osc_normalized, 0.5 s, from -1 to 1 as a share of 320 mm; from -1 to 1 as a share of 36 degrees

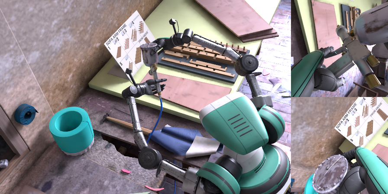R 772 -135 431, 36 88 -30, 82 -46 -35, 76, tips 15 -14 122, 24 76 129, 4 78 126, -20 76 124, -39 67 112. L 626 -73 344, -52 -86 1, -58 35 74, 90, tips 14 -37 125, 24 -137 105, 4 -147 109, -10 -42 112, -24 -48 103. Base. Camera -199 782 1445, 53 -46 -71, -74 -67 -12

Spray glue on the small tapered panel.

[0.004, -0.057, -0.001, 0.029, 0.051, -0.044, -0.27, 0.000, 0.000, 0.000, 0.000, 0.000, 0.000, 0.000, 0.000, 0.000, 0.000, 0.000, 0.000, 0.000, 0.000, 0.000, -0.001, -0.041, 0.019, 0.029, 0.048, -0.040, -0.54, 0.000, 0.000, 0.000, 0.000, -0.005, -0.005, 0.000, 0.000, 0.000, -0.002, -0.002, 0.005, 0.000, 0.000, 0.000, 0.000, 0.000, 0.000]
